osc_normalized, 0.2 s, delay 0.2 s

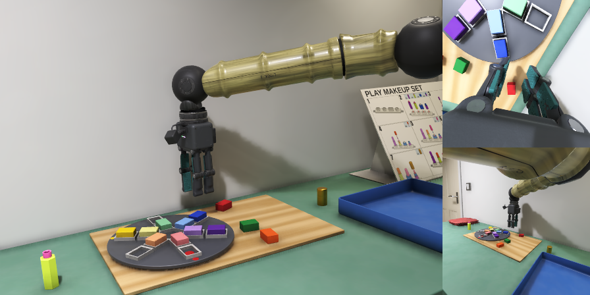R 950 -44 89, 0 0 -100, 100 -6 0, 37. Camera 142 492 371, 78 -59 -20, -61 -79 -5

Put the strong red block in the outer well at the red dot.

[0.009, -0.138, -0.087, 0.007, -0.005, 0.181, 0.35]
